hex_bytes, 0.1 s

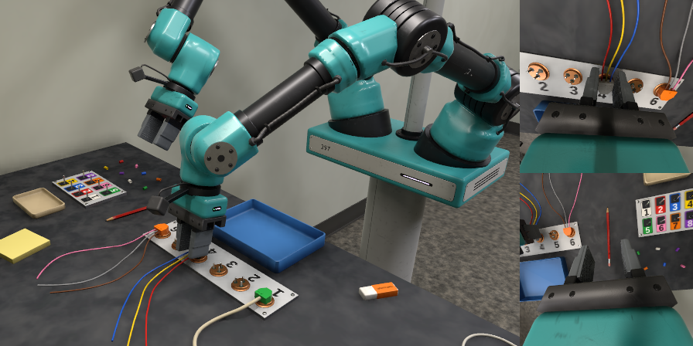R -206 362 960, -43 79 -43, -72 -1 70, 44. L -104 479 738, -12 98 -18, -71 4 71, 24. Camera 515, 1 41 91, 100 -3 0

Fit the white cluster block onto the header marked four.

8008078008008008008707FA8038077FA7FD80BE5C
